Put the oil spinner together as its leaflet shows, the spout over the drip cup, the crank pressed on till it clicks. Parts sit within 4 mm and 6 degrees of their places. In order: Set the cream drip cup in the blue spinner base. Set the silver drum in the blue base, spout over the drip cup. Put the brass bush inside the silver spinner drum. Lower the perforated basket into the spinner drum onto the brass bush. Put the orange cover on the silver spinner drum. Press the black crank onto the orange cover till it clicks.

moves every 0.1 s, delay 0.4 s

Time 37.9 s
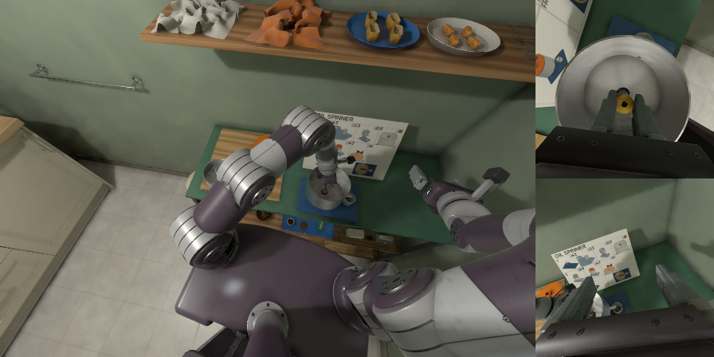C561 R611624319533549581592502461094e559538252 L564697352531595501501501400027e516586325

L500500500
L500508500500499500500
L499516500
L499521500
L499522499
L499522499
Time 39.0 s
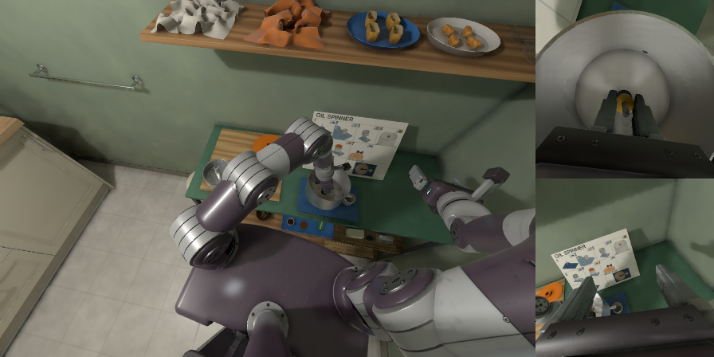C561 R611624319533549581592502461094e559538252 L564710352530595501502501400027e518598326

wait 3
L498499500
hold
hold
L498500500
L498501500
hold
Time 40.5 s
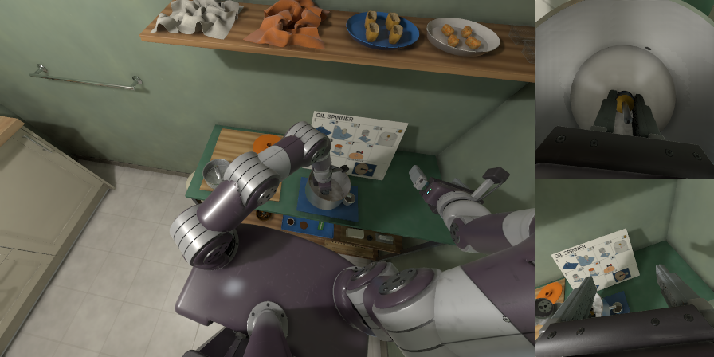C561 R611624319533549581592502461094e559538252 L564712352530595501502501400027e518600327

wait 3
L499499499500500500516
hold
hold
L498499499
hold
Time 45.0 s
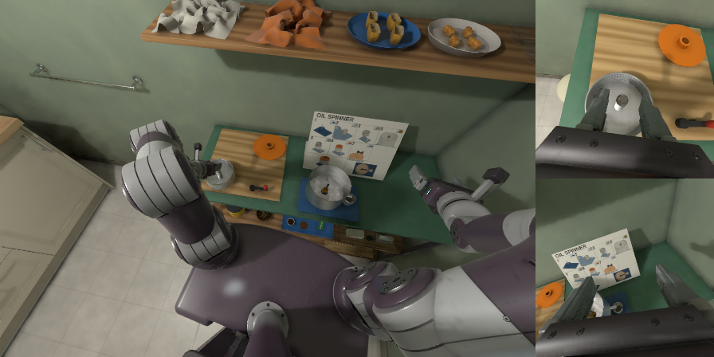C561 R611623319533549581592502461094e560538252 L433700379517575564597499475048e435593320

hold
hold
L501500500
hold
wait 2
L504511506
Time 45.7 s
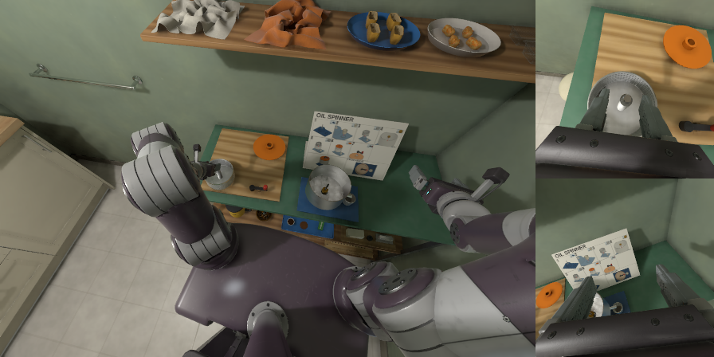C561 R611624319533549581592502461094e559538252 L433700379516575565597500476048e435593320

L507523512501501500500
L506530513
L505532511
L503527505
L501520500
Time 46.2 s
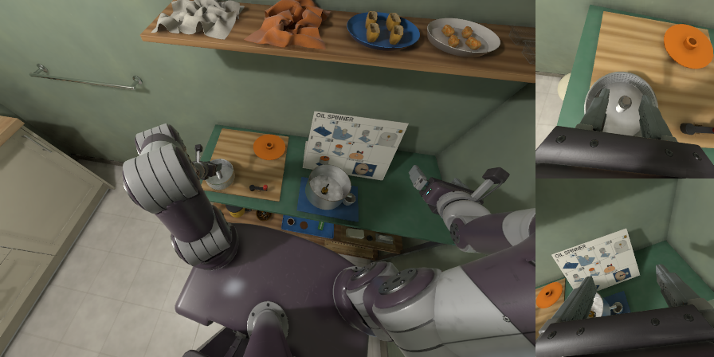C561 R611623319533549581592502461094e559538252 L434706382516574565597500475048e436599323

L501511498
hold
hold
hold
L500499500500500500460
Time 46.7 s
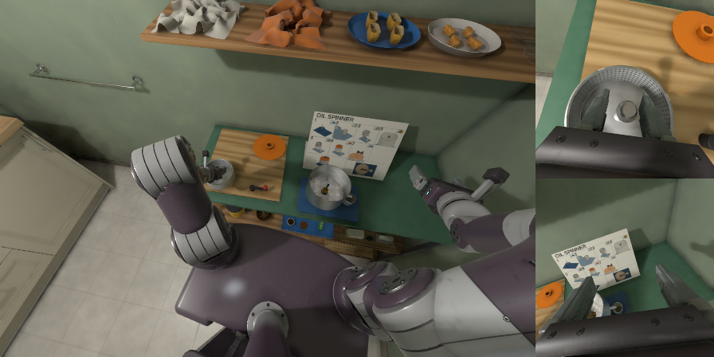C561 R611624319533549581592502461094e560538252 L436719385517574565597500475048e436611326

L500499500500500500460
L500499499500500500460
hold
hold
hold
hold
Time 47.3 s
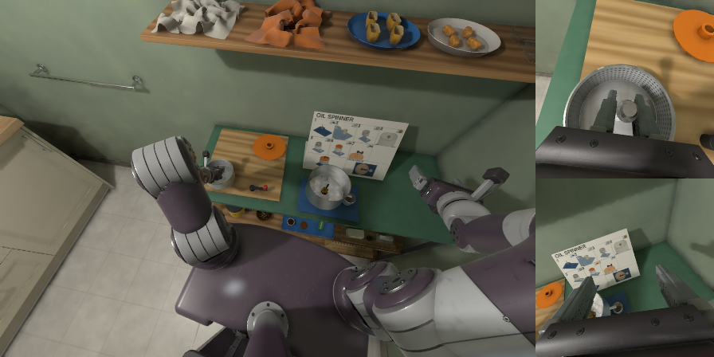C561 R611624319533549581592502461094e559538252 L436719385517574565597500475026e436612326

hold
hold
L500499498
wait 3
L503489498
L507478497
L520470496500505500500
L535468492500511500500
L544468490501514500500
L548471489501516499500
L551472489500517499500
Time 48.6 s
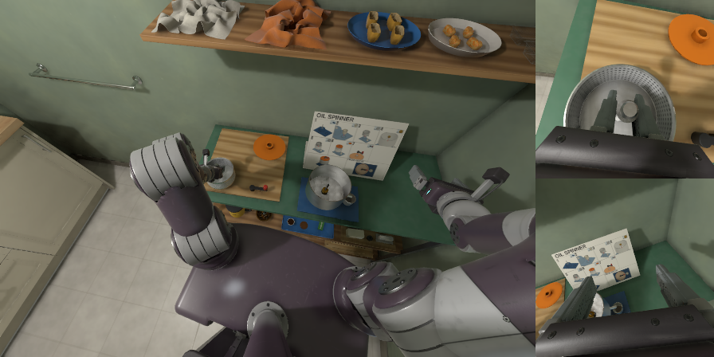C561 R611623319533549581592502461094e560538252 L440712383518575564596500473026e439604324

L551474489500516499500
L551475488501516499500
L552475487501517499500
L551476487500517500500
L551476487500516500500
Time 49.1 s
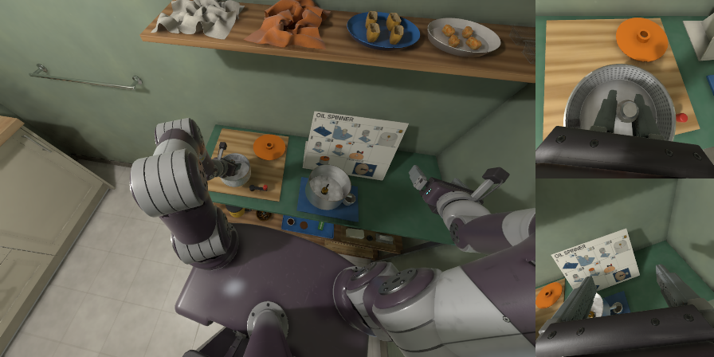C561 R611624319533549581592502461094e559538252 L465697378534575557586500448026e450589322

L552477487501516499500
L552478486500517499500
L551478487500516499500
L552479487500516499500
L553480486500517499500
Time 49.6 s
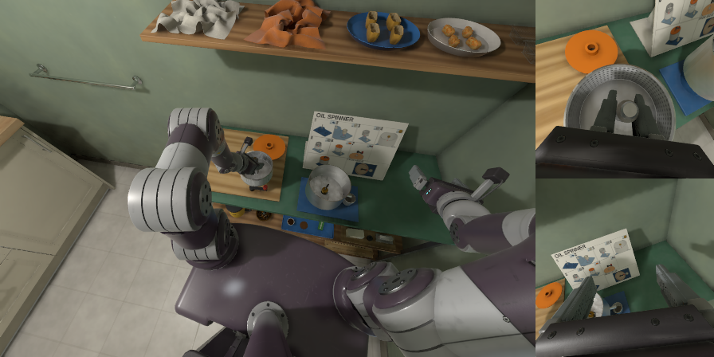C561 R611624319533549581592502461094e559538252 L493685371549575545567501426026e463579319

L552480485500517499500
L553481486501516499500
L553483486501516499500
L551486485500516499500
L547489486500514499500
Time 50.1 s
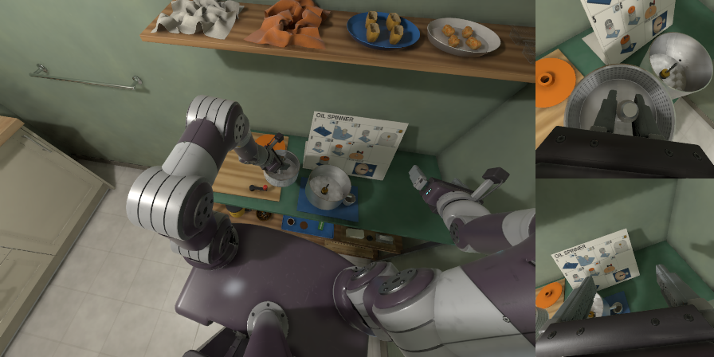C561 R611624319533549581592502461094e559538252 L521675363560575528542500409026e475572317

L535496490500511499500
L521502494500508499500
L508502497
hold
L499497498501500500500
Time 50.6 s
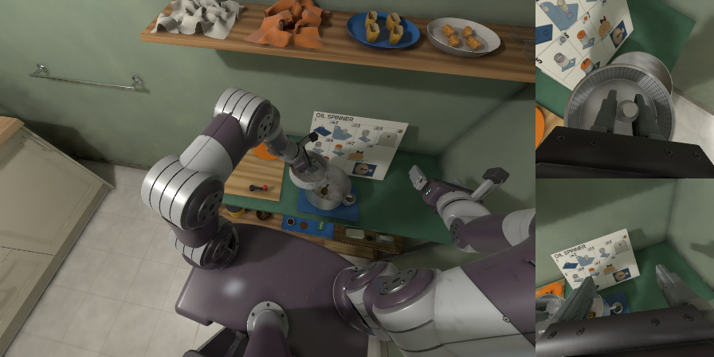C561 R611624319533549581592502461094e559538252 L546670356565575511518500402026e487571318

hold
hold
hold
hold
L498498500
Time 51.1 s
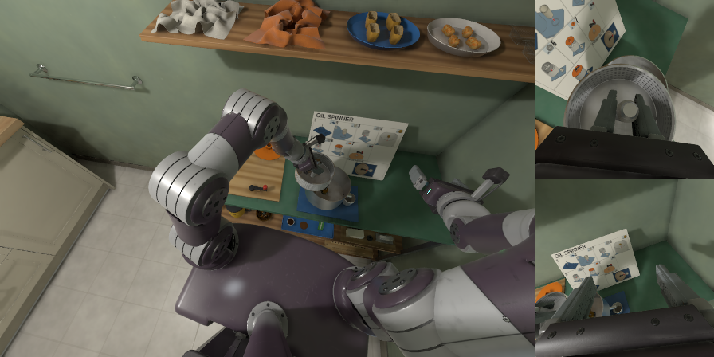C561 R611624319533549581592502461094e559538252 L548671356566575510514500401026e488572318

L498498500
L498498500
hold
hold
hold
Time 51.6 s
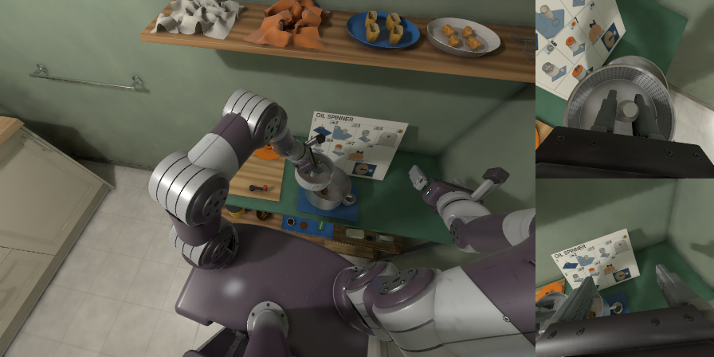C561 R611624319533549581592502461094e559538252 L548671356566575510514500401026e488572319

L511499496
L523500494
L533501492499500501500
L539503491499500501500
L533507492
L521511494
L509513497
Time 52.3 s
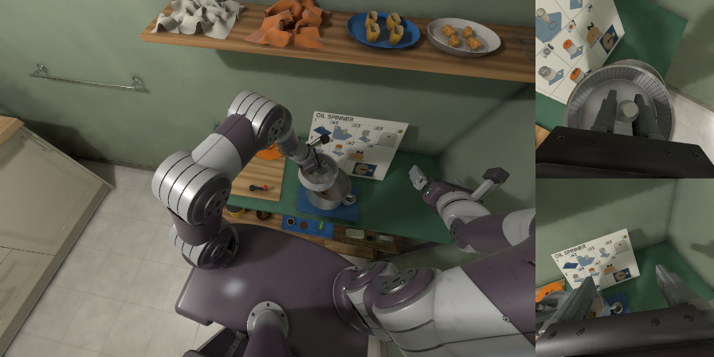C561 R611624319533549581592502461094e559538252 L555672355566575509515500401026e494573318

L501515498
L497514499
L497513499
L498510499
L499507499
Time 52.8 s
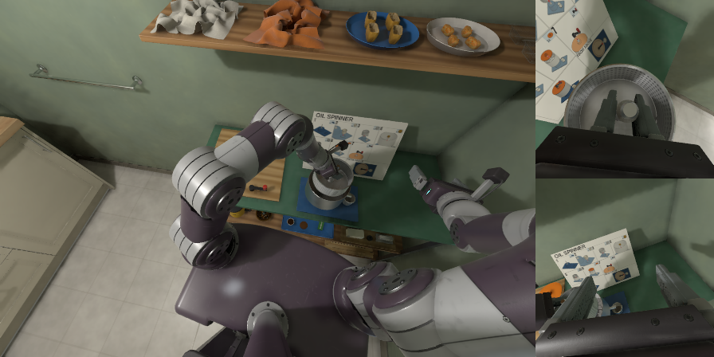C561 R611624319533549581592502461094e558538252 L568678352565575509514499401026e501581318

L499502499
hold
hold
hold
hold
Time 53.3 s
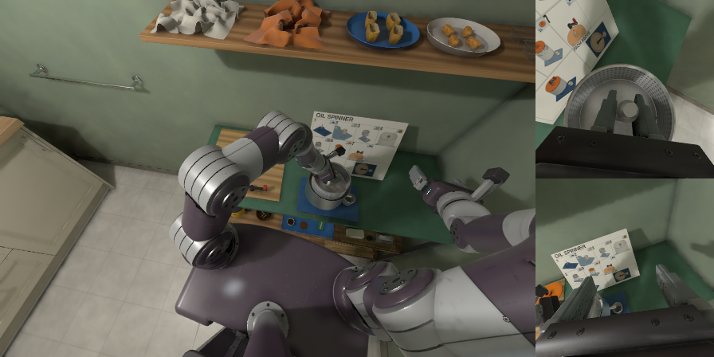C561 R611624319533549581592502461094e559538252 L568684352565575509515499401026e502585319

L499507499
L498515499
L498519499
L498518499
L498518499
L498516499
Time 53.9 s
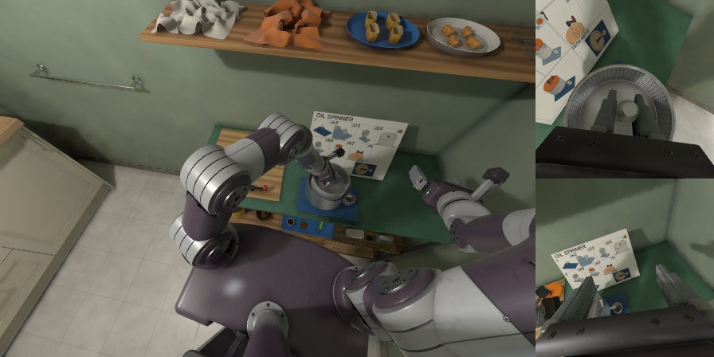C561 R611624319533549581592502461094e559538252 L568688352565575509514499401026e502588320

L498511499
L498505499
L498501499
L498501499500500501500
hold
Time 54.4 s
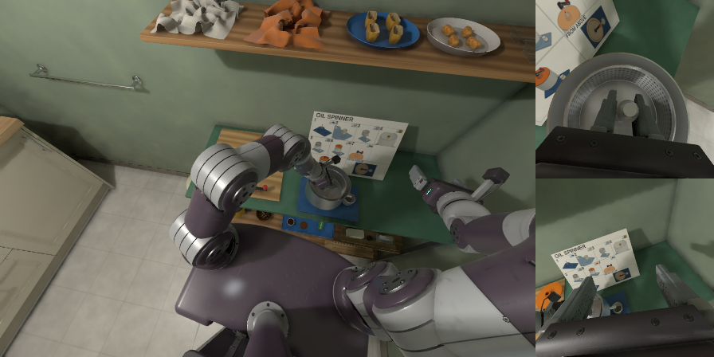C561 R611624319533549581592502461094e559538252 L568698352565575509514499401026e504597321

hold
L499499500500500500500
hold
hold
hold
L499498499
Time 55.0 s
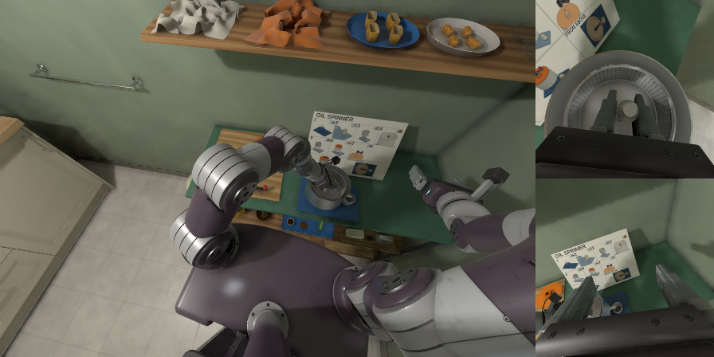C561 R611624319533549581592502461094e559538252 L568698352565575509514499401026e504597321

hold
hold
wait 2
L499499500500500500521
hold
hold
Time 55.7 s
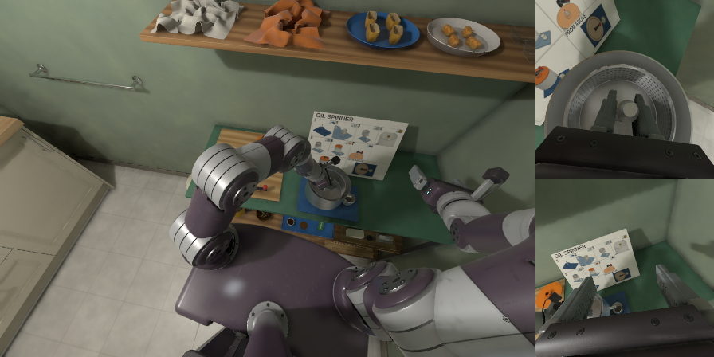C561 R611624319533549581592502461094e559538252 L568698352565575509514499401026e504597321

hold
hold
hold
hold
hold
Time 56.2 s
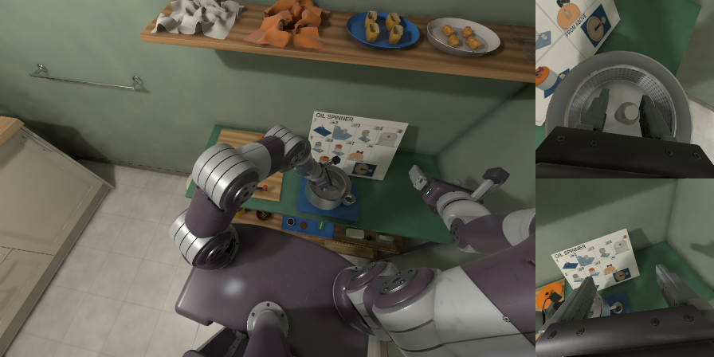C561 R611624319533549581592502461094e559538252 L568698352565575509514499401047e504597321

L498499498
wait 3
L499487499
L499473499
L498461499
L497455501
L492460508500498500500
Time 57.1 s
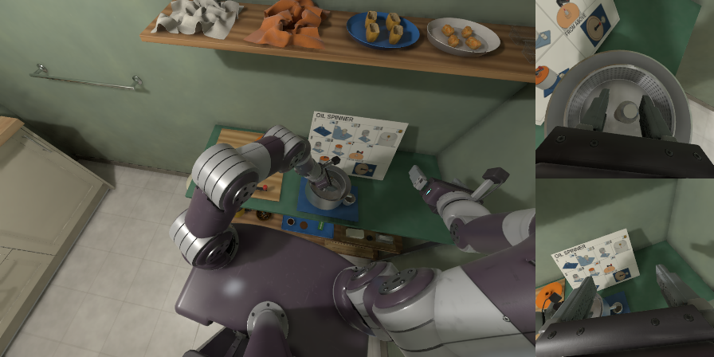C561 R611624319533549581592502461094e559538252 L568697352565576509514499401047e503595320

L486471515500495500500
L476484525500492499500
L468495533501491499516
L464504537501490499500
L464509537501489498500
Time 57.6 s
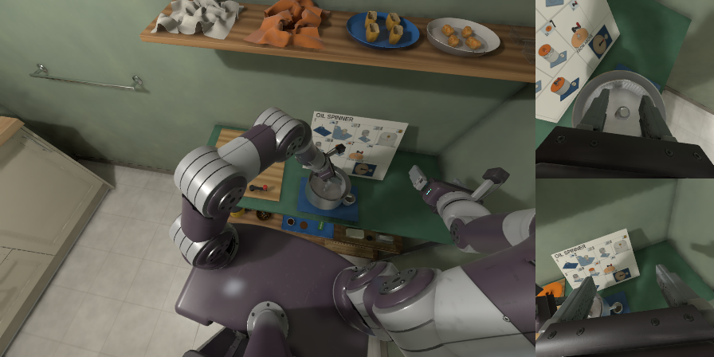C561 R611624319533549581592502461094e559538252 L566678355565575511517500401047e499579319

L464513536501489498500
L464516536501489499500
L464518536501489499500
L465519535502489499500
L465520535502489499500
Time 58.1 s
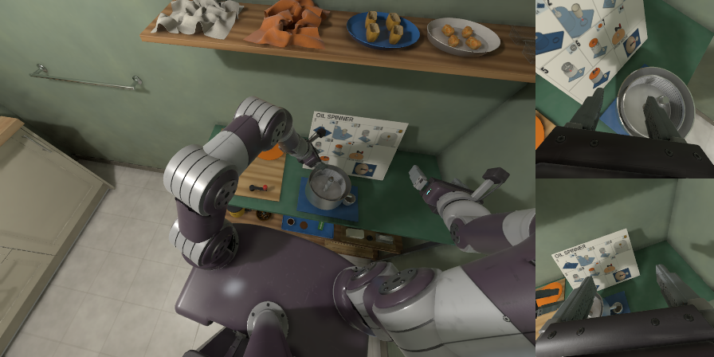C561 R611624319533549581592502461094e559538252 L549678372564573523534500406063e489582326

L465521535502489499500
L465521534502489499500
L465521534501489499500
L465522534501489499500
L466522534502489499500
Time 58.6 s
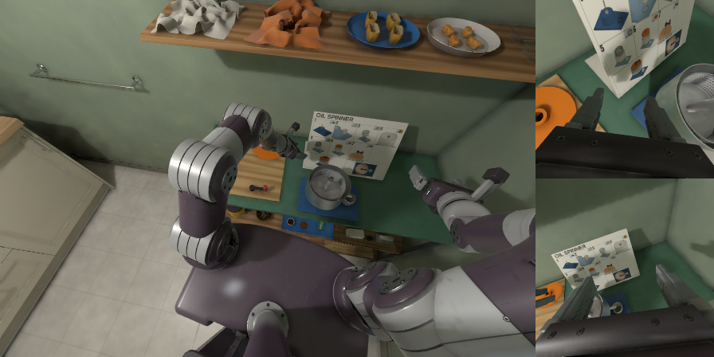C561 R611624319533549581592502461094e559538252 L530689392560571536552500414063e480593335

L466522534502489499500
L466522533502489499500
L465521533502489499500
L467520532502489499500
L474515525501491499500
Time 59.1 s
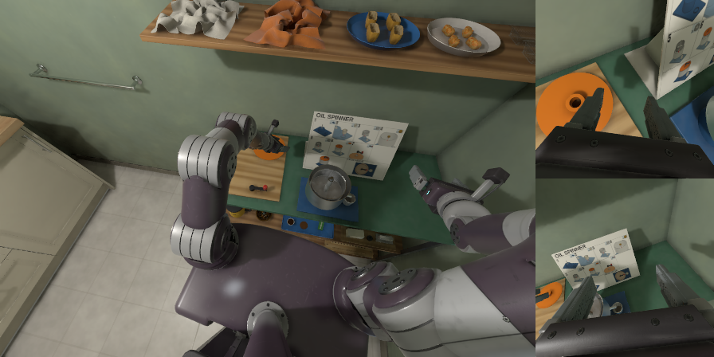C561 R611624319533549581592502461094e559538252 L512701411554569548567500426063e472608343

L481509518501493500500
L490503509
hold
hold
hold
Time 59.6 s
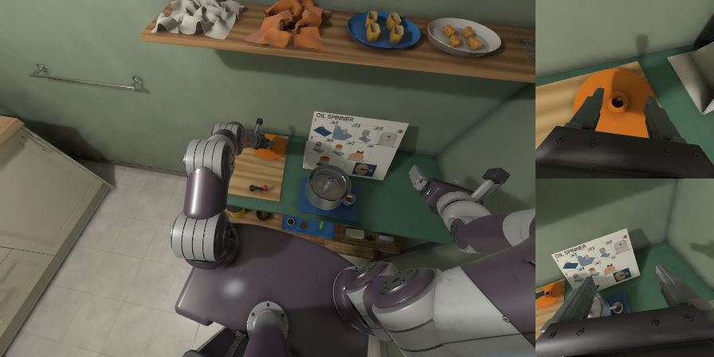C561 R611624319533549581592502461094e559538251 L496711427546567558579499438063e465622347

hold
hold
hold
L501499500
hold
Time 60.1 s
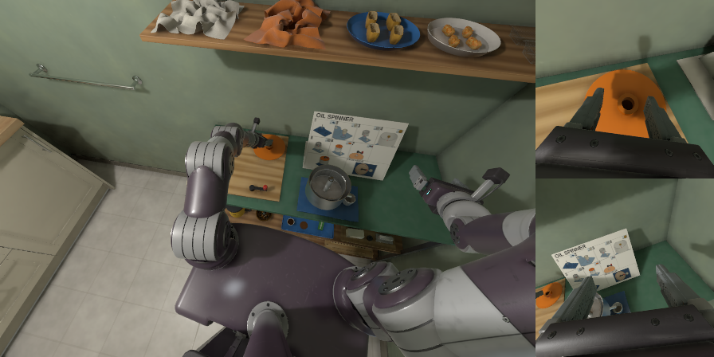C561 R611624319533549581592502461094e559538251 L495712429544567559580500440063e465623348

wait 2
L506507500
L512517502500500499500
L513523503
L510524502
L506522500501500500500
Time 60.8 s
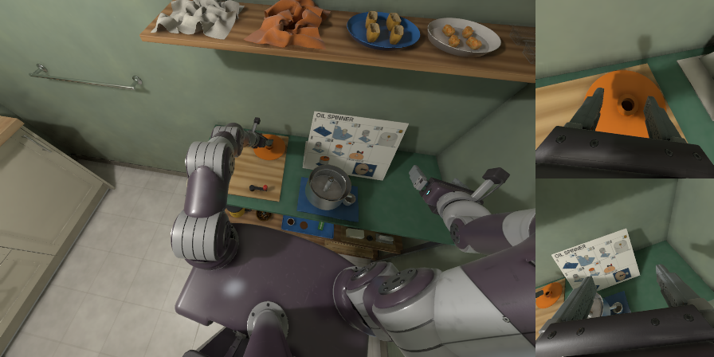C561 R611624319533549581592502461094e559538251 L495712430544567559580500440063e466625348

L501516499
L499508499
L499502499
hold
hold
